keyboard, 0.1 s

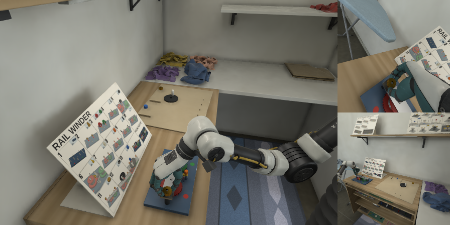R -2 560 429, 0 100 -1, -97 0 -25, 21, tips 14 29 124, 24 65 125, 6 64 124, -10 41 57, -22 41 52. Base. Camera 642, 0 54 84, 100 0 0

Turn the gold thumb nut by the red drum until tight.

> d1 e11 x16 little 0 1 -1
